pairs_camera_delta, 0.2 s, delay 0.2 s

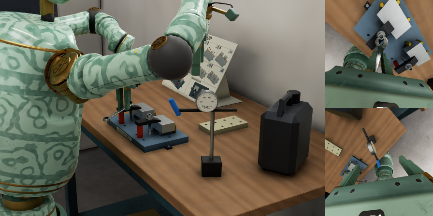R 90 -113 1381, 0 94 35, -14 35 -93, 110. L -126 -8 1775, 1 93 36, 89 15 -43, 15. Base. Camera 716, -1 -94 -35

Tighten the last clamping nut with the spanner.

R: position x=+0 y=+0 z=+0 | L: position x=+1 y=-3 z=+5 rotation rx=+0.0 ry=-0.3 rz=+0.4 grip=-15 | base forward=+0 left=+0 turn_left=+0.0
